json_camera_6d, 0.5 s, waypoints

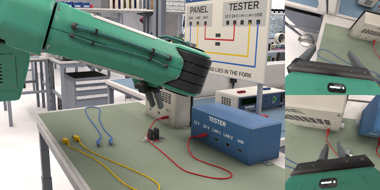R 50 33 1130, 29 82 49, 72 14 -68, 29. L -209 -123 1374, 53 71 46, 49 18 -85, 110. Base. Camera 368, 0 -98 -21
{"right": {"position": [0.050, 0.033, 1.130], "rotation": [0.626, -0.550, 0.552, 0.723, 0.144, -0.676], "gripper": 0.029}, "left": {"position": [-0.209, -0.123, 1.374], "rotation": [0.690, -0.678, 0.254, 0.494, 0.184, -0.850], "gripper": 0.110}, "base": [0.000, 0.000, 0.000]}

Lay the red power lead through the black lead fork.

{"right": {"position": [0.041, 0.048, 1.060], "rotation": [0.222, -0.404, 0.887, 0.974, 0.048, -0.222], "gripper": 0.029}, "left": {"position": [-0.210, -0.123, 1.374], "rotation": [0.690, -0.678, 0.254, 0.494, 0.185, -0.849], "gripper": 0.110}, "base": [0.000, 0.000, 0.000]}
